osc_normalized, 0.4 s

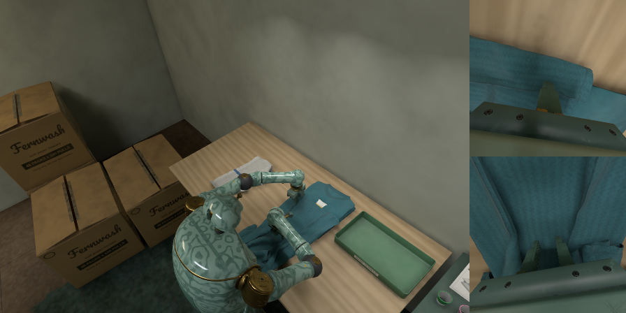R 429 35 16, 13 2 -99, 14 -99 -1, 30. L 645 137 41, -1 1 -100, 99 11 0, 0. Base. Camera -110 -650 1428, 34 66 -67, 81 -57 -14

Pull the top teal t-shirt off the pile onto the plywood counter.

[0.008, -0.024, 0.077, -0.002, 0.003, -0.037, 0.51, 0.000, 0.000, 0.000, 0.000, 0.000, 0.000, 1.00, 0.000, 0.000, 0.000]
